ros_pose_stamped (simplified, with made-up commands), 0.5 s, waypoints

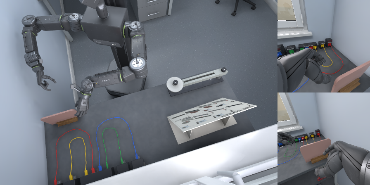R 522 -249 201, 13 72 -68, 98 -18 0, 31, tips 13 9 104, 13 69 105, 5 37 62, -8 34 56, -18 33 50. L 640 -35 195, 28 -61 -74, -91 -42 1, 42, tips 12 -12 104, 18 -66 105, 4 -67 105, -11 -67 102, -23 -69 92. Base. Camera 810 451 1135, -35 -14 -92, -23 97 -6
right_pose: {position: {x: 0.5217, y: -0.2495, z: 0.2012}, orientation: {x: -0.704, y: -0.587, z: -0.305, w: 0.257}}
right_gripper: {position: 0.0306}
right_thumb: {thumb_x: 0.0127, thumb_y: 0.0095, thumb_z: 0.1039}
right_index: {index_x: 0.0127, index_y: 0.0687, index_z: 0.1052}
right_middle: {middle_x: 0.0051, middle_y: 0.0366, middle_z: 0.0624}
right_ring: {ring_x: -0.0081, ring_y: 0.0337, ring_z: 0.0557}
right_little: {little_x: -0.0177, little_y: 0.0327, little_z: 0.0498}
left_pose: {position: {x: 0.6401, y: -0.0348, z: 0.1953}, orientation: {x: 0.787, y: -0.503, z: 0.300, w: 0.195}}
left_gripper: {position: 0.0421}
left_thumb: {thumb_x: 0.0124, thumb_y: -0.0121, thumb_z: 0.1045}
left_index: {index_x: 0.0176, index_y: -0.0665, index_z: 0.1053}
left_middle: {middle_x: 0.0036, middle_y: -0.0670, middle_z: 0.1050}
left_ring: {ring_x: -0.0106, ring_y: -0.0672, ring_z: 0.1022}
left_little: {little_x: -0.0233, little_y: -0.0687, little_z: 0.0919}
base: {forward: 0.0000, left: 0.0000, turn_left: 0.000}

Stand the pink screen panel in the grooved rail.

right_pose: {position: {x: 0.5216, y: -0.2498, z: 0.2013}, orientation: {x: -0.704, y: -0.587, z: -0.305, w: 0.257}}
right_gripper: {position: 0.0307}
right_thumb: {thumb_x: 0.0125, thumb_y: 0.0088, thumb_z: 0.1040}
right_index: {index_x: 0.0122, index_y: 0.0693, index_z: 0.1053}
right_middle: {middle_x: 0.0050, middle_y: 0.0366, middle_z: 0.0626}
right_ring: {ring_x: -0.0082, ring_y: 0.0340, ring_z: 0.0550}
right_little: {little_x: -0.0179, little_y: 0.0331, little_z: 0.0494}
left_pose: {position: {x: 0.6660, y: -0.1376, z: 0.1936}, orientation: {x: 0.786, y: -0.510, z: 0.294, w: 0.192}}
left_gripper: {position: 0.0420}
left_thumb: {thumb_x: 0.0127, thumb_y: -0.0115, thumb_z: 0.1045}
left_index: {index_x: 0.0176, index_y: -0.0663, index_z: 0.1053}
left_middle: {middle_x: 0.0036, middle_y: -0.0667, middle_z: 0.1050}
left_ring: {ring_x: -0.0107, ring_y: -0.0675, ring_z: 0.1022}
left_little: {little_x: -0.0232, little_y: -0.0686, little_z: 0.0919}
